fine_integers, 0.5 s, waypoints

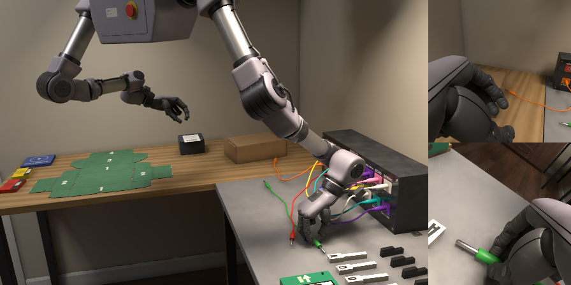R 80 -510 15, -7 -6 -100, -76 65 1, 6, tips 14 35 124, 21 57 125, 5 55 125, -11 40 60, -27 37 55. L 259 130 253, 11 -66 -75, -97 8 -21, 22, tips 15 -28 124, 22 -65 125, 5 -66 125, -11 -40 66, -27 -38 59. Base. Camera -804 -907 596, 73 61 -29, 62 -78 -6
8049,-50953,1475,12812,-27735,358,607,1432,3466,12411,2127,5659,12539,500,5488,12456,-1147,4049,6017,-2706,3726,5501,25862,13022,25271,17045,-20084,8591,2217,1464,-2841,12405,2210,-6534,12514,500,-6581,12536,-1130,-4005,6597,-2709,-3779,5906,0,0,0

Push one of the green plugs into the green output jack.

8042,-50888,3163,13175,-27611,474,0,1963,7015,10647,1933,3817,11717,500,3974,11638,-1160,4231,5559,-2725,3903,5130,25823,13102,25270,17049,-20087,8581,2233,1442,-2851,12466,2200,-6528,12514,500,-6651,12452,-1132,-4004,6606,-2722,-3807,5858,-6,16,1
